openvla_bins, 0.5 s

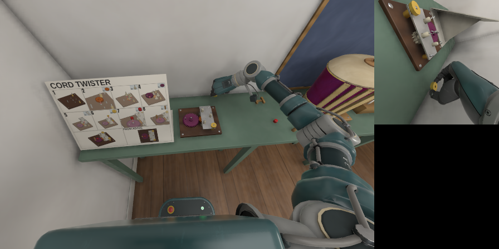R 152 -162 725, -15 5 99, -95 26 -16, 10, tips 15 29 124, 15 64 126, 7 44 64, -10 41 57, -22 42 52. Base. Camera 1360, 0 -53 -85

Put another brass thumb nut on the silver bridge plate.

118 140 96 128 160 181 0 128 128 128 128 128 128 128 128 128 128 129 127 128 128 127 128 128 128
